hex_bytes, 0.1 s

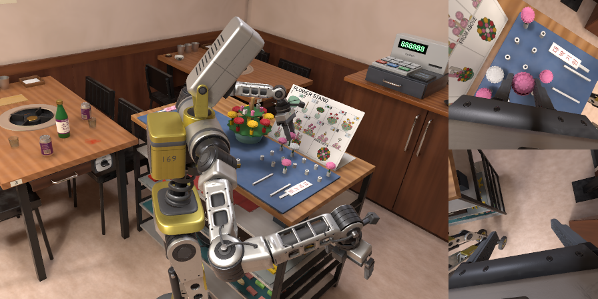R 393 782 776, 31 91 29, 69 0 -73, 110. L 366 843 1591, 37 91 -21, -51 0 -86, 40. Base. Camera 1000, 4 51 86, 100 -7 0

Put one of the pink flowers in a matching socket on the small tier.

8008008008008008000007457C271A800800800B8D800800800
